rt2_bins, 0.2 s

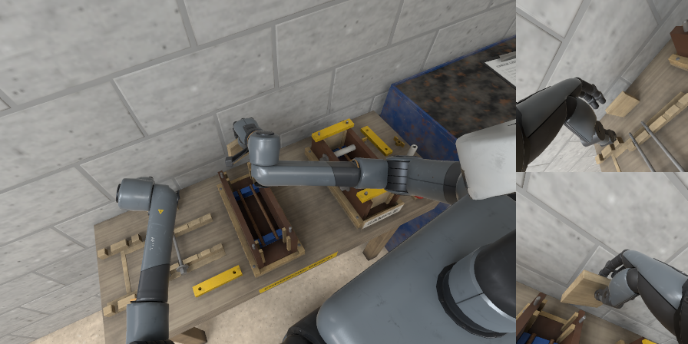R 654 -28 258, 34 -1 -94, 91 -23 34, 1, tips 15 36 123, 25 62 124, 6 44 64, -14 43 57. L 668 302 196, 5 25 -97, -97 24 1, 57, tips 17 -9 123, 27 -83 125, 6 -83 125, -16 -84 121. Base. Camera 99 185 931, 52 -23 -82, -53 -84 -10

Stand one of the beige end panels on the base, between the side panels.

0 133 144 118 131 130 112 255 129 128 128 128 128 128 128 128 127 128 128 128 128 128 128 128 128 128 103 128 128 128 128 128 128 128 128 128 128 128 128 128 128 128
